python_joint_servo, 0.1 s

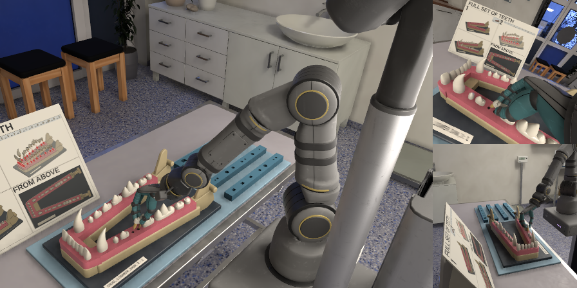R joints -39 2 -18 142 -4 -7 41, 410 169 919, 5 41 -91, 99 -12 0, 9, tips 12 29 105, 20 50 106, 5 50 106. Torso joints 536. Base. Camera -155 629 1608, 51 -67 -54, -77 -63 7
arm.servo_j([-0.684, 0.032, -0.308, 2.482, -0.070, -0.125, 0.716])
arm.gripper.move(0.009)
arm.move_thumb(0.012, 0.029, 0.105)
arm.move_index(0.020, 0.050, 0.106)
arm.move_middle(0.005, 0.050, 0.106)
torso.move(0.536)
base.move(0.000, 0.000, 0.000)

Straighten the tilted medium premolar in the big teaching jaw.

arm.servo_j([-0.618, -0.030, -0.248, 2.478, 0.094, -0.056, 0.528])
arm.gripper.move(0.000)
arm.move_thumb(0.014, 0.036, 0.102)
arm.move_index(0.019, 0.046, 0.105)
arm.move_middle(0.005, 0.046, 0.104)
